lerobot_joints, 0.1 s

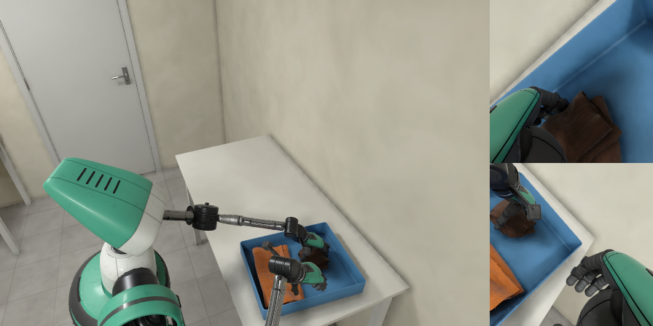R joints 54 44 -32 116 47 -93 32, 529 -183 200, 1 0 -100, 98 18 1, 51, tips 15 14 124, 21 80 125, 4 79 125, -12 80 122, -28 82 109. L joints 72 1 -60 40 33 -55 32, 710 21 22, 0 0 -100, -99 11 0, 90, tips 15 6 124, 21 -99 125, 4 -100 125, -12 -100 121, -28 -98 106. Torso joints 240. Base. Camera 140 -702 1123, 30 77 -57, 93 -38 -3
{"right_j1.pos": 54.1, "right_j2.pos": 43.9, "right_j3.pos": -31.9, "right_j4.pos": 115.5, "right_j5.pos": 46.9, "right_j6.pos": -92.5, "right_j7.pos": 32.3, "right_grip.pos": 53, "right_thumb_x.pos": 15.2, "right_thumb_y.pos": 13.9, "right_thumb_z.pos": 124.3, "right_index_x.pos": 21.0, "right_index_y.pos": 79.7, "right_index_z.pos": 125.0, "right_middle_x.pos": 3.9, "right_middle_y.pos": 79.0, "right_middle_z.pos": 125.1, "right_ring_x.pos": -12.4, "right_ring_y.pos": 80.1, "right_ring_z.pos": 121.6, "right_little_x.pos": -27.5, "right_little_y.pos": 82.1, "right_little_z.pos": 109.2, "left_j1.pos": 72.3, "left_j2.pos": 1.5, "left_j3.pos": -59.6, "left_j4.pos": 39.9, "left_j5.pos": 33.4, "left_j6.pos": -54.9, "left_j7.pos": 31.9, "left_grip.pos": 94, "left_thumb_x.pos": 15.0, "left_thumb_y.pos": 5.9, "left_thumb_z.pos": 124.4, "left_index_x.pos": 21.0, "left_index_y.pos": -99.0, "left_index_z.pos": 125.4, "left_middle_x.pos": 3.9, "left_middle_y.pos": -100.0, "left_middle_z.pos": 125.2, "left_ring_x.pos": -12.4, "left_ring_y.pos": -99.9, "left_ring_z.pos": 121.4, "left_little_x.pos": -27.7, "left_little_y.pos": -98.2, "left_little_z.pos": 105.6, "t1.pos": 240.4, "forward.pos": 0.0, "left.pos": 0.0, "turn_left.pos": 0.0}

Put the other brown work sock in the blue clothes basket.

{"right_j1.pos": 54.1, "right_j2.pos": 43.9, "right_j3.pos": -31.9, "right_j4.pos": 115.5, "right_j5.pos": 46.9, "right_j6.pos": -92.5, "right_j7.pos": 32.4, "right_grip.pos": 53, "right_thumb_x.pos": 15.3, "right_thumb_y.pos": 13.9, "right_thumb_z.pos": 124.4, "right_index_x.pos": 21.0, "right_index_y.pos": 79.6, "right_index_z.pos": 125.0, "right_middle_x.pos": 3.8, "right_middle_y.pos": 79.1, "right_middle_z.pos": 125.0, "right_ring_x.pos": -12.4, "right_ring_y.pos": 79.4, "right_ring_z.pos": 122.1, "right_little_x.pos": -27.9, "right_little_y.pos": 82.4, "right_little_z.pos": 109.4, "left_j1.pos": 72.5, "left_j2.pos": 1.6, "left_j3.pos": -59.5, "left_j4.pos": 40.2, "left_j5.pos": 33.4, "left_j6.pos": -55.2, "left_j7.pos": 31.9, "left_grip.pos": 94, "left_thumb_x.pos": 14.9, "left_thumb_y.pos": 6.4, "left_thumb_z.pos": 124.0, "left_index_x.pos": 21.1, "left_index_y.pos": -99.6, "left_index_z.pos": 125.6, "left_middle_x.pos": 3.6, "left_middle_y.pos": -100.1, "left_middle_z.pos": 125.1, "left_ring_x.pos": -12.6, "left_ring_y.pos": -100.1, "left_ring_z.pos": 121.7, "left_little_x.pos": -28.2, "left_little_y.pos": -99.9, "left_little_z.pos": 104.7, "t1.pos": 240.4, "forward.pos": 0.0, "left.pos": 0.2, "turn_left.pos": 0.0}
